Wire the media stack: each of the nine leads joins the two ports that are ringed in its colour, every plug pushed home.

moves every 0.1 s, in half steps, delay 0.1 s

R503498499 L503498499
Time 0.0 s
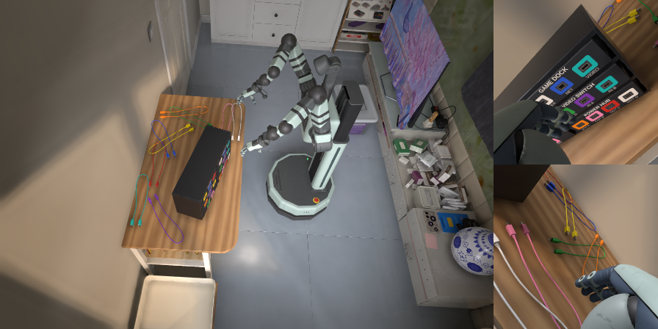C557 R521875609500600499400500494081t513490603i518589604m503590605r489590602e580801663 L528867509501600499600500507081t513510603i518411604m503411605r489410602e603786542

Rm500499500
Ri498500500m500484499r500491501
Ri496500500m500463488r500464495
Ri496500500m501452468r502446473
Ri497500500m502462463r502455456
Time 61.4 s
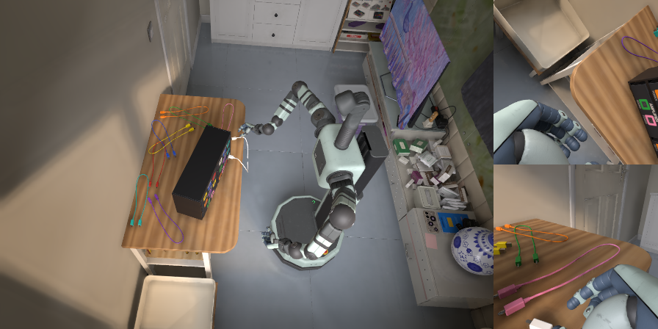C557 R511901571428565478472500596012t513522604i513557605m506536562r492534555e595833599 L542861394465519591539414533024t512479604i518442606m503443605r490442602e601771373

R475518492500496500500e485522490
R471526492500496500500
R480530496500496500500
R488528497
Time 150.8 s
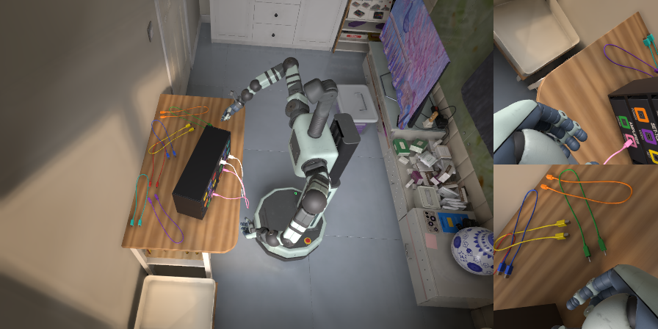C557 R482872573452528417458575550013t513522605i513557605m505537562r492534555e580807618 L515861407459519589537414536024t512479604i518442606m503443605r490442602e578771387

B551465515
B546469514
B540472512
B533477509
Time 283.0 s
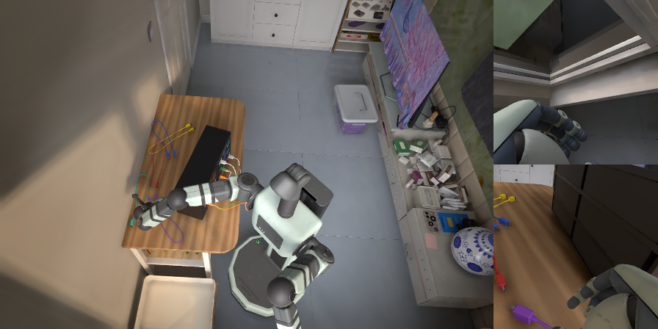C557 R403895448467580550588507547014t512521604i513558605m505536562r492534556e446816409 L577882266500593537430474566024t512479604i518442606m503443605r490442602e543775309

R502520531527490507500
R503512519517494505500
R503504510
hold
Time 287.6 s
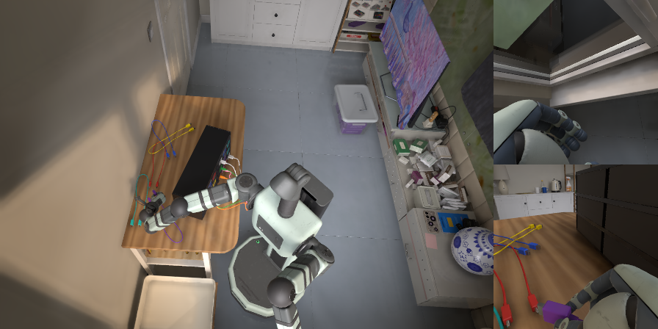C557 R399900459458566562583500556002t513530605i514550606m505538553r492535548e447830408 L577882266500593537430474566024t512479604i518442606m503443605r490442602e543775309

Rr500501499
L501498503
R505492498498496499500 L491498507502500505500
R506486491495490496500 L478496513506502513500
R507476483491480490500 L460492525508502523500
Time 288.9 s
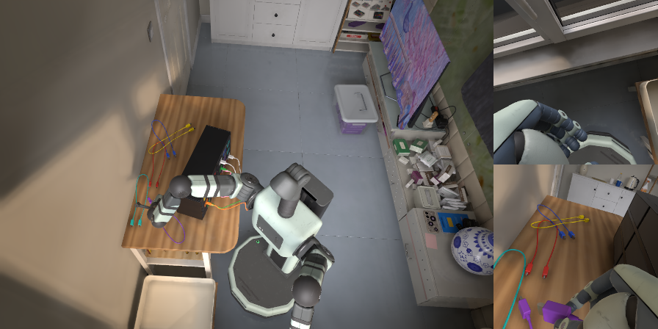C557 R403883437454587516542505591002t513530605i514550606m505538553r492536547e451790412 L537876287451564559467424556024t512479604i518442606m503443605r490442602e561763307

R526468424462488502500 L406488551519504549500e521528459
R529472423458496507500 L405490552519504549500
R531476424455502510500 L405490552517504548500
R533480425452508511500 L404490552517504548500
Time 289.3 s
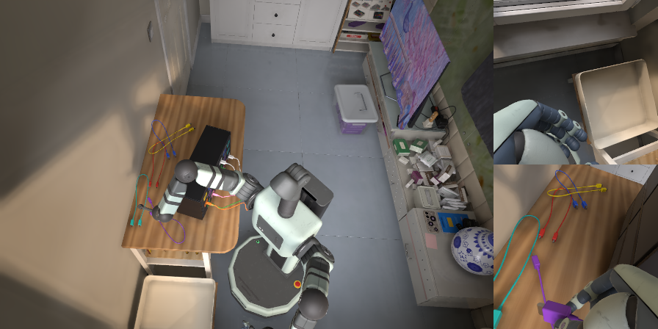C557 R409876419450586487534533588002t513530605i514550606m505538553r492536547e456777422 L516873298435534567499411545024t512479604i518442606m503443605r490442602e566769299

R532484427452512511500 L405490552518504546500
R531488428454512514500 L414492547515504543500
R530490432454512514500 L429494538514502536500
R528492442459512511500 L449496529509502525500
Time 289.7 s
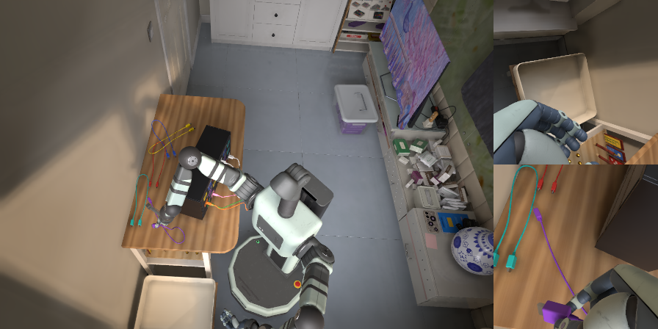C557 R415873402440572463536564568002t513530605i514550606m505538553r492536547e459773435 L495870309431503572531411533024t512479604i518442606m503443605r490442602e565782289

R524492451466510510500 L468496520506502517500
R519494464474508507500 L485498509
R513496477483506504500 L499500504
R506496490491502501500
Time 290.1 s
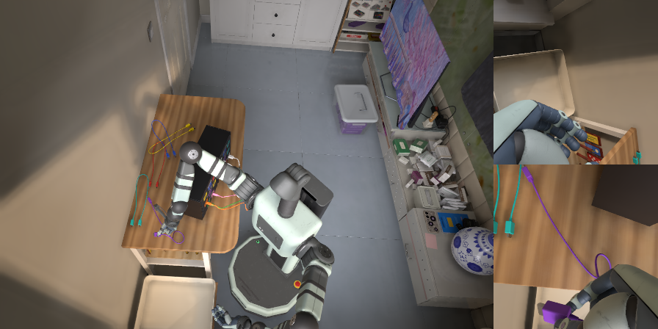C557 R419871392433558453535580548002t513530604i514550606m505538553r492536547e459774442 L489869312432493572540413529024t512479604i518442606m503443605r490442602e562791286

hold
hold
hold
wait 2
R502500501501500503500
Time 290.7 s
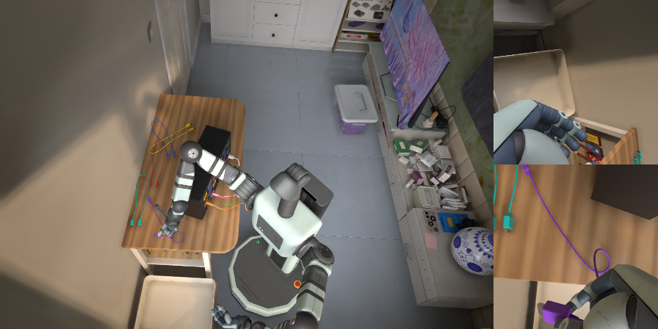C557 R419871391433557452536581546002t513530605i514550606m505538553r492536547e459775443 L489869312431493572540413529024t512479604i518442606m503443605r490442602e562790286

hold
R502500501
hold
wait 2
B495503498
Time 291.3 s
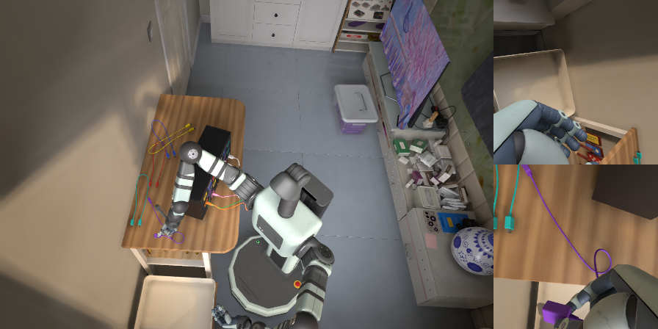C557 R419871391433556452535581546002t513530605i514550606m505538553r492536547e459775443 L489869312431493572540413529024t512479604i518442606m503443605r490442602e562790286

B487509494
B478516488
B470522484
B463527481
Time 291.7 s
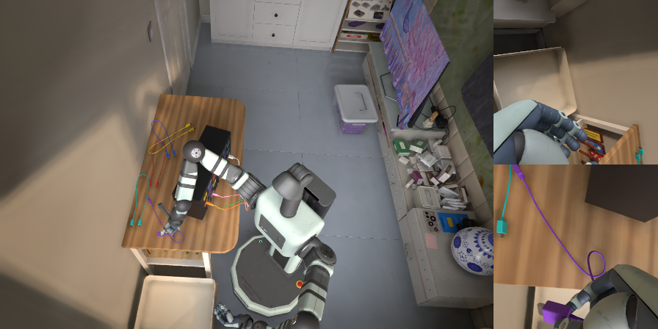C557 R424872394432557453536581546002t513530604i514550606m505538553r492536547e466774446 L492869315433493574540413529024t512479604i518442606m503443605r490442602e566790286

B457532478
B452536475
B449538473
B447539473
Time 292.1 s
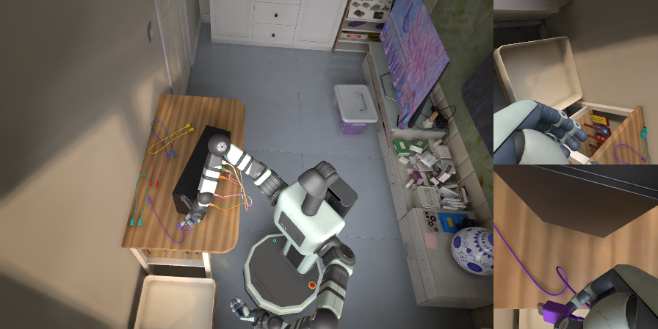C557 R448871405429556458539581543002t513530605i514550606m505538553r492536547e492774454 L510869321438493578542413526024t512479604i518442606m503443605r490442602e581790288

B447540472
B448539473
B451537474
B455534476
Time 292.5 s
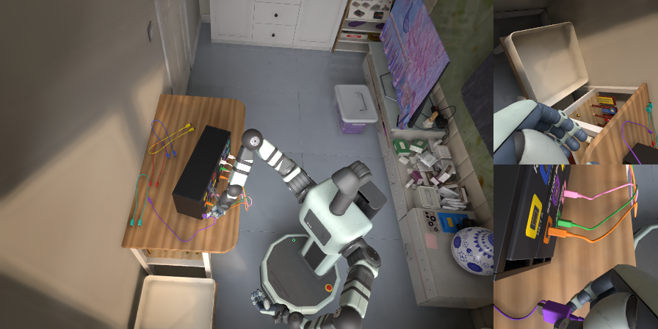C557 R478871417425556464542582540002t513530604i514550606m505538553r492536547e525775461 L533869328445493583544413522024t512479604i518442606m503443605r490442602e600790289

B461529479
B467524483
B474518487
B482512491
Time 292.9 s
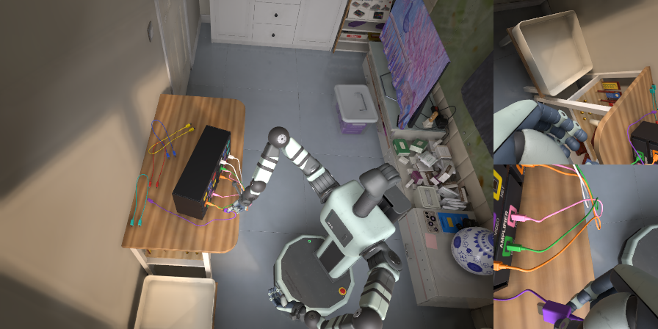C557 R501871424423556469545581537002t513530604i514550606m505538553r492536547e551775465 L551869332450493586546413519024t512479604i518442606m503443605r490442602e615791289

B492506496
hold
hold
hold
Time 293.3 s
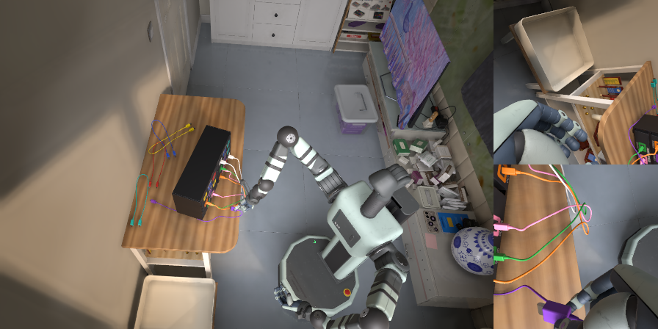C557 R507871426423556470545581536002t513530604i514550606m505538553r492536547e558775466 L555869333451493587546413518024t512479604i518442606m503443605r490442602e619791289

hold
hold
hold
hold
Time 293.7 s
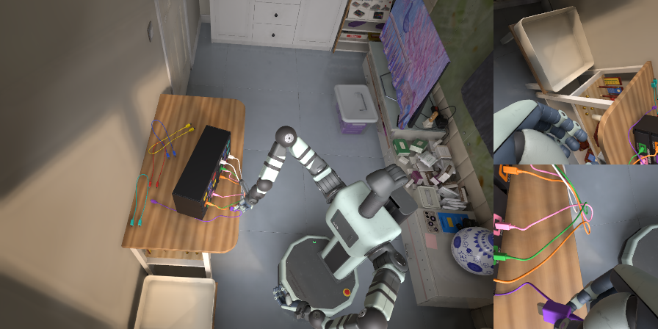C557 R507871426423556470545581536002t513530604i514550606m505538553r492536547e558775466 L555869333452493587546413519024t512479604i518442606m503443605r490442602e619790289

hold
hold
hold
R502502505501500507500
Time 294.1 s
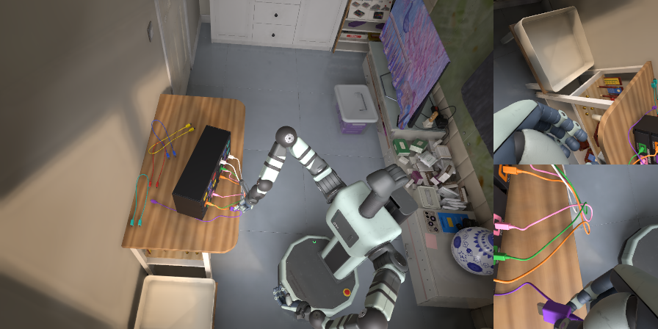C557 R506871426423556470545581536002t513530604i514550606m505538553r492536547e558775466 L555869333451493587546413518024t512479604i518442606m503443605r490442602e619790289

R498506510503502514500
R493514517504504523500
R488522523506504533500
R483530532506504543500
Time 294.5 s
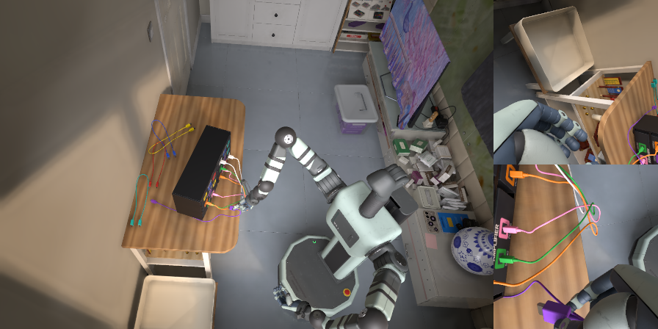C557 R505873429416546473535586538002t513530604i514550606m505538553r492536547e555777465 L555869333451493587546413519024t512479604i518442606m503443605r490442602e619790289

R479534537504502549500
R474534543497498544500
R470532548489496537500
R467528556483496526500
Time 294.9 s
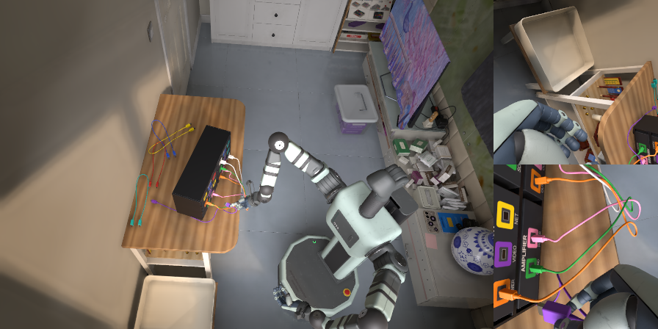C557 R500879435406520474509592539002t513530604i514550606m505538553r492536547e551786468 L555869332451493587546413518024t512479604i518442606m503443605r490442602e619790289

R465524555477492514500e542564593
R463518548469486507500e542546571
R462510541462484498500
R467506534461484489500
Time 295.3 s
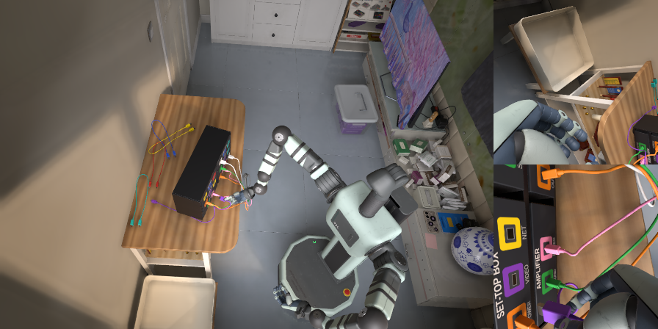C557 R492885447405504468496597522002t513530604i514550606m505538553r492536547e559799488 L555869333452493587546413519024t512479604i518442606m503443605r490442602e619790289

R476504527469488485500
R485502520477492487500
R491498511484496491500
R497498507491498494500
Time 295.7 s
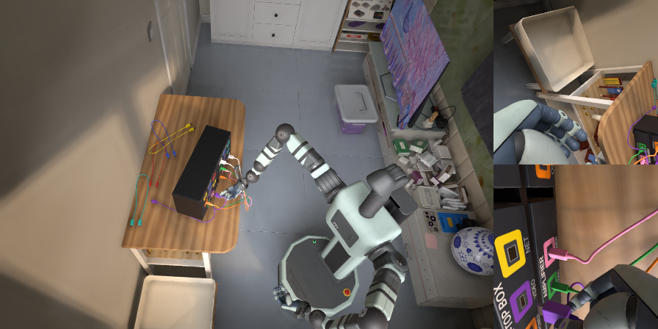C557 R486886453409504458505600497002t513530604i514550606m505538553r492536547e563801492 L555869333452493587546413519024t512479604i518442606m503443605r490442602e619791289

hold
hold
hold
hold
hold
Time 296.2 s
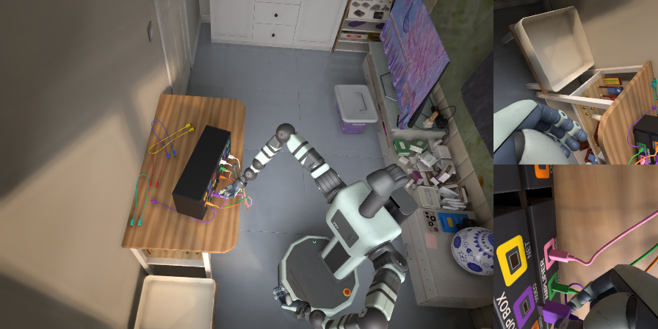C557 R485886454410504457507600495002t513530604i514550606m505538553r492536547e563801492 L555869333451493587546413519024t512479604i518442606m503443605r490442602e619791289

R503496499
hold
hold
R503498499
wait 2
R496496500499502502500
R488496502499504502500
R487498501
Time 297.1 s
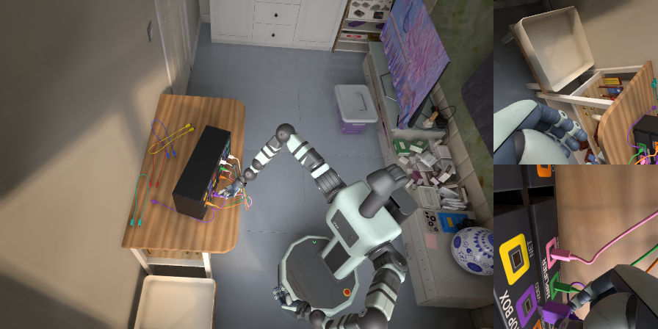C557 R484886454409504459506600495002t513530604i514550606m505538553r492536547e563802492 L555869333451493587546413519024t512479604i518442606m503443605r490442602e619791289

R488498502
R495498502
R497498501
R500498500
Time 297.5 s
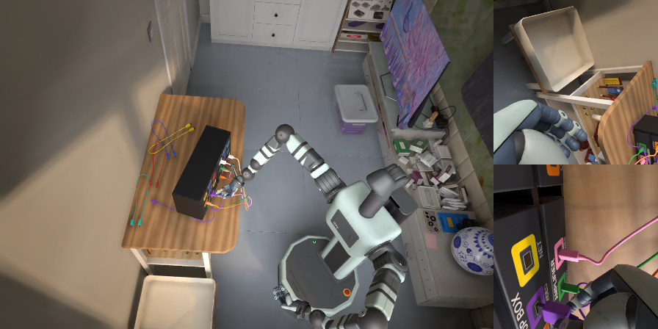C557 R481886454409504459506600495002t513530604i514550606m505538553r492536547e563803492 L555869333452493587546413519024t512479604i518442606m503443605r490442602e619791289

R500496500
R500494500501500503500
R497494501
R497498501
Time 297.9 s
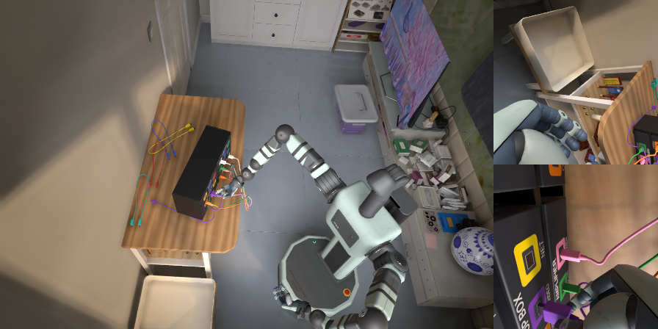C557 R481886454409503459506600495001t512530604i514550606m505538553r492536547e562803492 L555869333452493587546413519024t512479604i518442606m503443605r490442602e619791289

R497500501
R497498501
R497494501
R495494502
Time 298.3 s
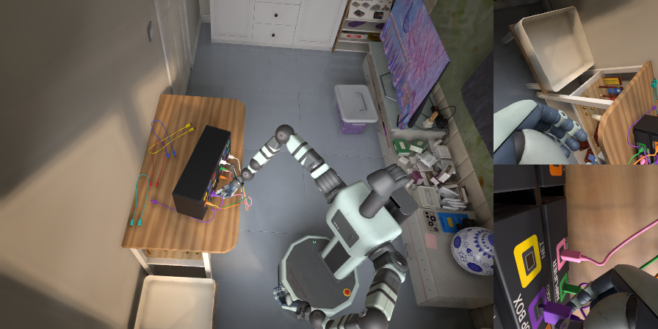C557 R481886454409503459506600495001t511530604i514550606m505538553r492536547e562804493 L555869333451493587546413519024t512479604i518442606m503443605r490442602e619791289

R492494503
hold
hold
R497496501497502501500
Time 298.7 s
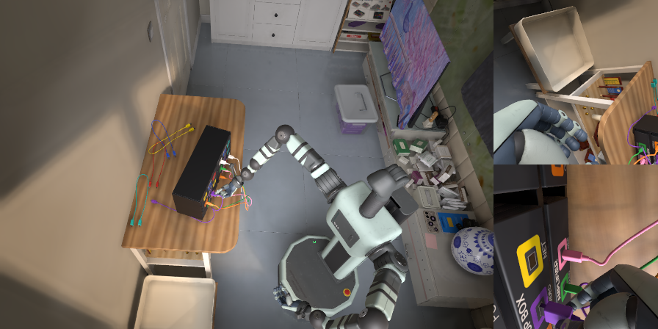C557 R481886455409503459506600495001t511530604i513550606m505538553r492536547e562803492 L555869333452493587546413518024t512479604i518442606m503443605r490442602e619791289

R500498500495502502500
R499498502499500502500
R499498504504500500500
R499498504497500501500
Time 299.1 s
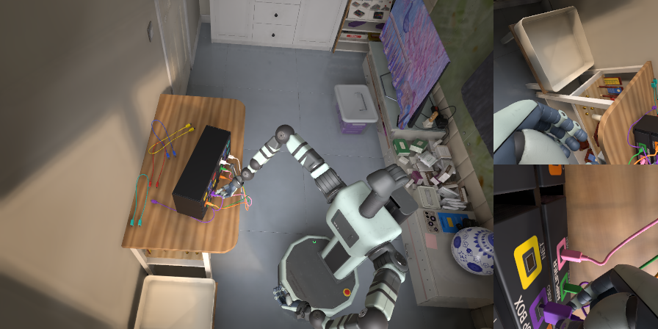C557 R481886455409503459506600494001t511530604i513550606m505538553r492536547e563804493 L555869333452493587546413519024t512479604i518442606m503443605r490442602e619791289

R497496501490500504500
R496494500494500504500t505515495
R496492499504500501500
R496492500
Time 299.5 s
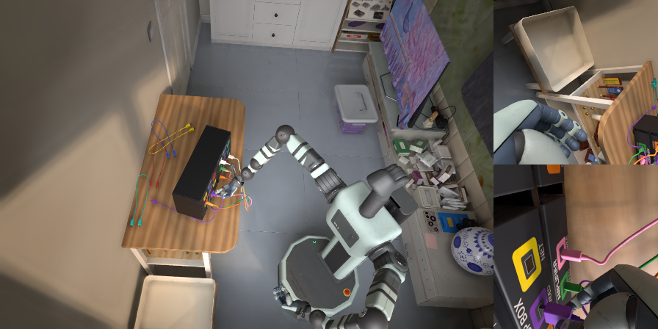C557 R481886455409500459505599490001t511530604i513550606m505538553r492536547e563806494 L555869333452493587546413519024t512479604i518442606m503443605r490442602e619791289

hold
R495496502
hold
hold
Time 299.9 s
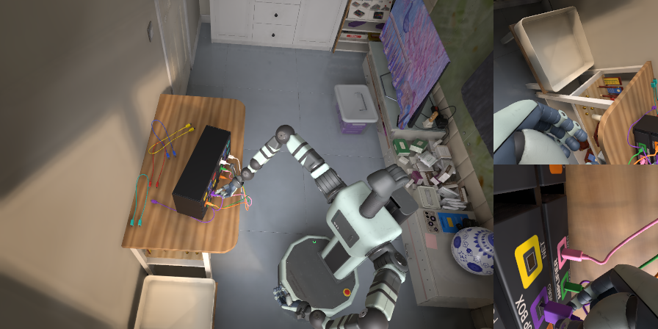C557 R481886455409501459505600492001t512530604i513550606m505538553r492536547e563805493 L555869333452493587546413518024t512479604i518442606m503443605r490442602e619791289

R497498503
R499498502502502501500
R500498504507502499500
R500498506510500496500
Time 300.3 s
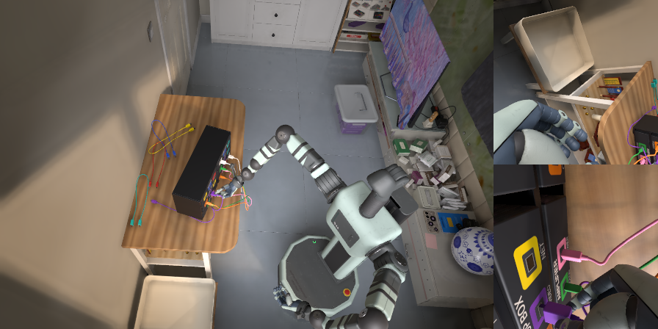C557 R481886455409502459505600493001t512530604i513550606m505538553r492536547e563805493 L555869333451493587546413519024t512479604i518442606m503443605r490442602e619791289

R497500501495500502500
R495500496480500507500
R496496499490500504500
R496490500506500500500
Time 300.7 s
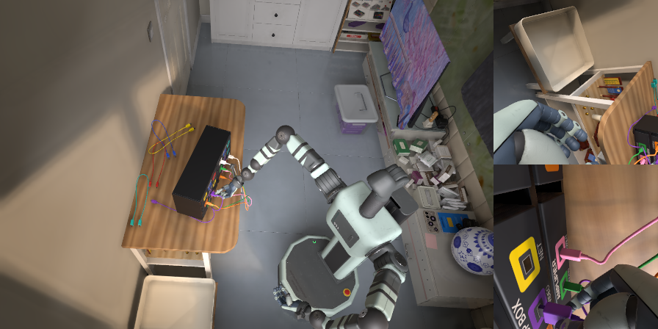C557 R481887455409499459504599488001t511530604i514550606m505538553r492536547e563806494 L555869333452493587546413519024t512479604i518442606m503443605r490442602e619791289

R495492502
R495496502
R496498505
hold
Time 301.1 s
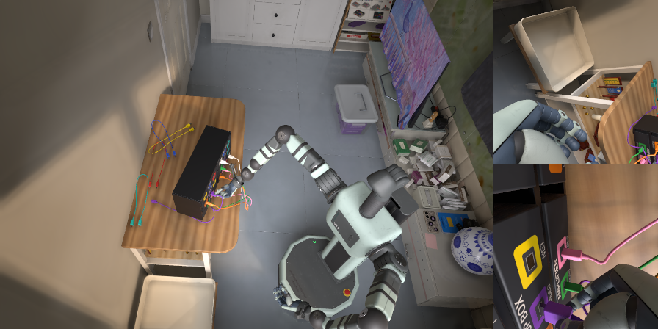C557 R480886455409501459505600492001t511530604i513550606m505538553r492536547e563805493 L555869333451493587546413518024t512479604i518442606m503443605r490442602e619791289

R494496504t506516495
hold
R495496502502502501500
hold
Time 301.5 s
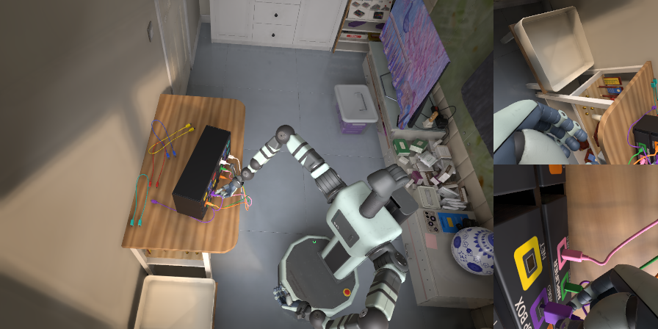C557 R481886455409501459505600492001t511530605i513550606m505538553r492536547e563805494 L555869333452493587546413518024t512479604i518442606m503443605r490442602e619791289

R494496504500500500500
R494496504
hold
Rt506519492i503481492
R491494505499502502500t507527487i505473486
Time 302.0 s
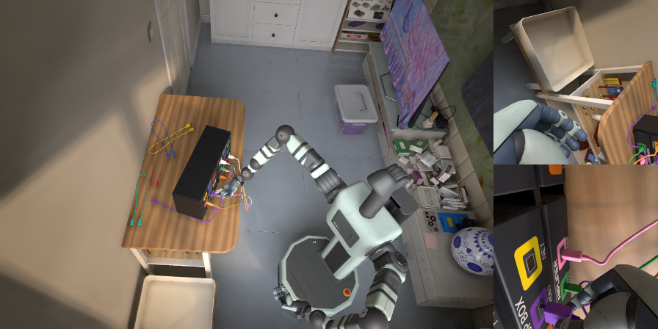C557 R481886455409501459505600492001t512530605i513550606m505538553r492536547e563805493 L555869333452493587546413518024t512479604i518442606m503443605r490442602e619791289

R487494506497502503500t508529485i506471484
R484492507i505470483
R484492508
R482490508499500502500i507471484
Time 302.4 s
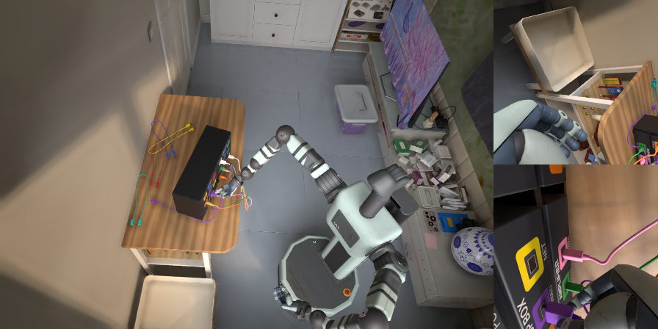C557 R480886455409500459505599490000t511532604i513550606m505538553r492536547e563806494 L555869333452493587546413518024t512479604i518442606m503443605r490442602e619791289

R479490509
hold
Rt506527486i506469484
R483492506
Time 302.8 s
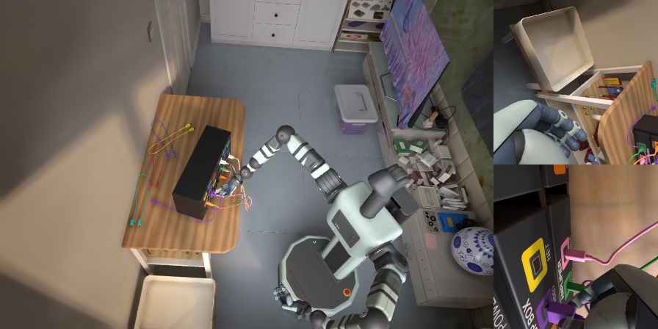C557 R479886456409501458506599489000t510533603i513551606m505538553r492536547e563806494 L555869333452493587546413518024t512479604i518442606m503443605r490442602e619791289

hold
hold
hold
R483490504t510529484i507465479
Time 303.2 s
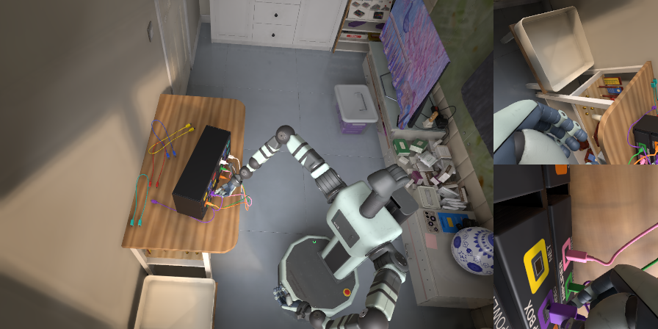C557 R479886456409501458506599489000t507534603i513552606m505538553r492536547e563806494 L555869333452493587546413518024t512479604i518442606m503443605r490442602e619791289

R481488503t511531482i508463477
R481488503t512531481i509462476
Rt511531481i508462476
R483488504t511531481
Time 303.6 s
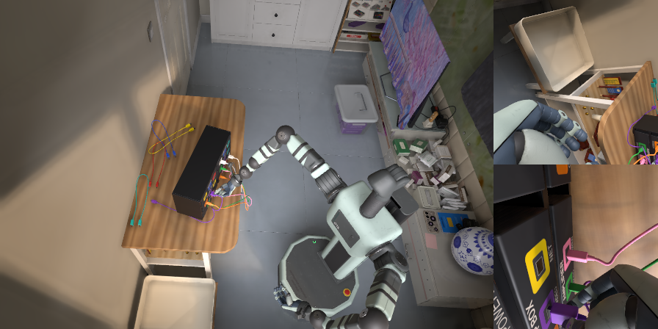C557 R479886456409501458506599489000t506535602i513553606m505538553r492536547e563806494 L555869333452493587546413518024t512479604i518442606m503443605r490442602e619791289

R484486507
R486486507
R486486507
hold
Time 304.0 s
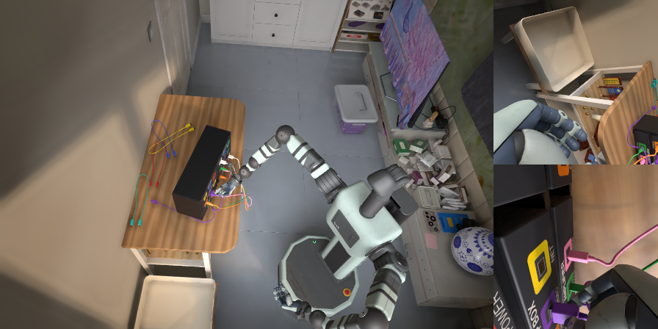C557 R478886456409501458506599489000t506537601i513554606m505538553r492536547e563806494 L555869333451493587546413518024t512479604i518442606m503443605r490442602e619791289

hold
R486488503
R485488500
hold
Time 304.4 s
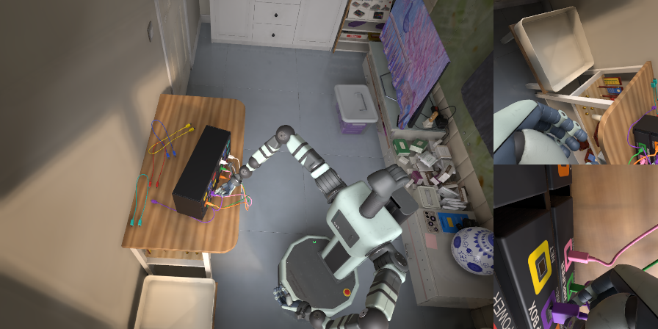C557 R478885456409501458506599489000t506537601i513554606m505538553r492536547e563806494 L555869333451493587546413518024t512479604i518442606m503443605r490442602e619791289

hold
R485488500498502506500
R483486500495502507500
R483486500495502507500
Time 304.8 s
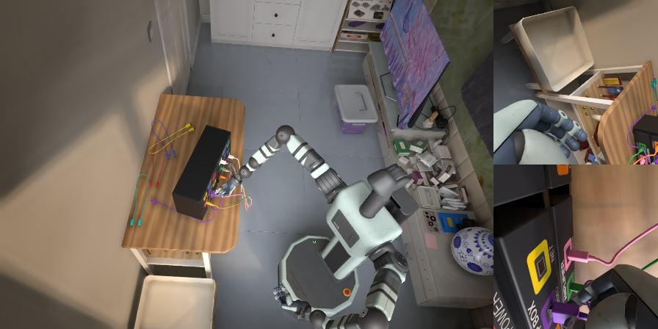C557 R478886456409500459506599488000t506537601i513554606m505538553r492536547e563806494 L555869333452493587546413518024t512479604i518442606m503443605r490442602e619791289

hold
R484484502
R485482505
R485482505
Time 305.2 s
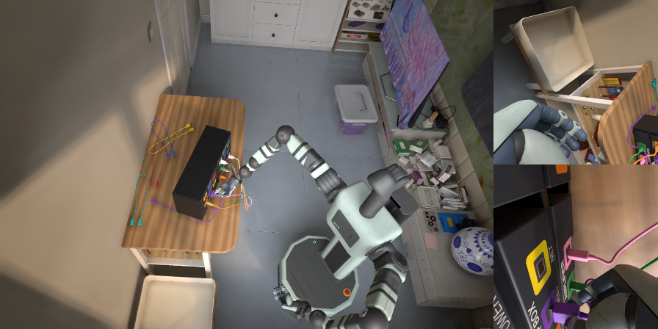C557 R478885456409499459506599486000t505537601i513554606m505538553r492536547e564807494 L555869333452493587546413518024t512479604i518442606m503443605r490442602e619791289

R485482505
R485482505
hold
R484484502
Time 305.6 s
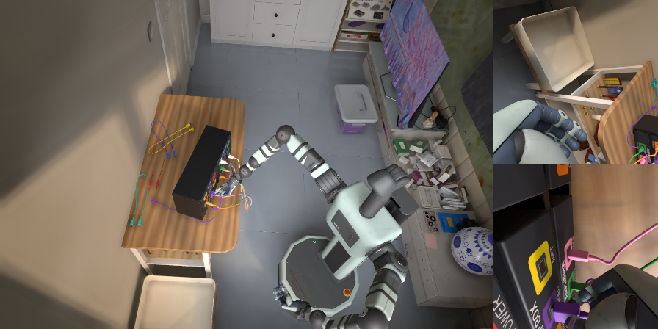C557 R478885457409500459506599486000t505538601i513555606m505538553r492536547e564806494 L555869333451493587546413518024t512479604i518442606m503443605r490442602e619791289

R483486500
hold
R485486500
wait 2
R483484500
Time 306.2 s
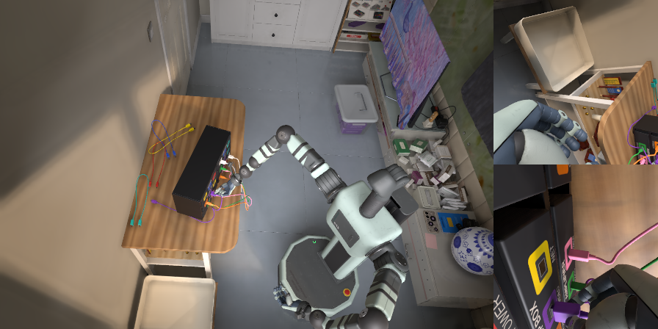C557 R478885456409500459506599487000t505538601i513555606m505538553r492536547e564807494 L555869333452493587546413518024t512479604i518442606m503443605r490442602e619791289

R481482499
R481482499
hold
R484482502
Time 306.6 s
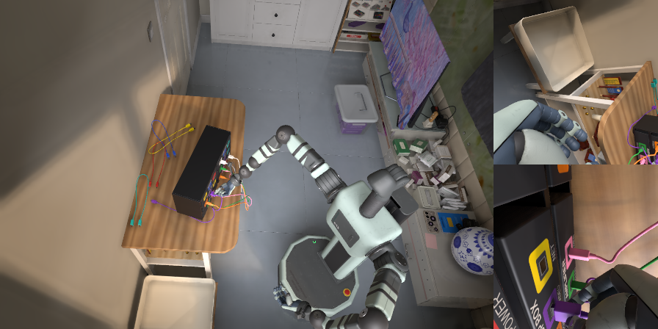C557 R478885456409500459506599487000t505539600i513556606m505538553r492536547e563806494 L555869333452493587546413518024t512479604i518442606m503443605r490442602e619791289

R485480505
R485480505
R485480505
hold
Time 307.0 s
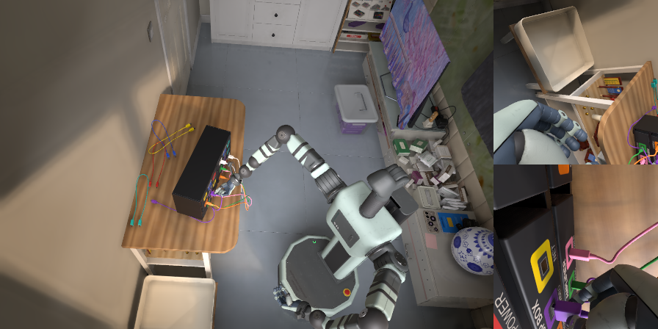C557 R478885456409500459506599486000t505540600i513557607m505538553r492536547e564806494 L555869333451493587546413518024t512479604i518442606m503443605r490442602e619791289

Rt512526485
R485484500
R483484500
R483486500
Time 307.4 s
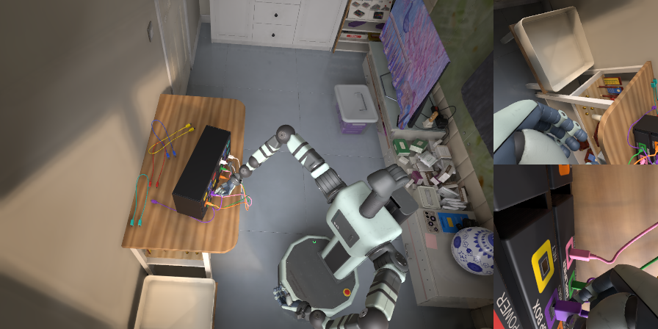C557 R478884457409500459506599486000t505540600i513557607m505538553r492536547e564806494 L555869333452493587546413519024t512479604i518442606m503443605r490442602e619791289

hold
hold
R490494498t511523486i508459478
R497500497t511519490i507463483m500500499r500501499
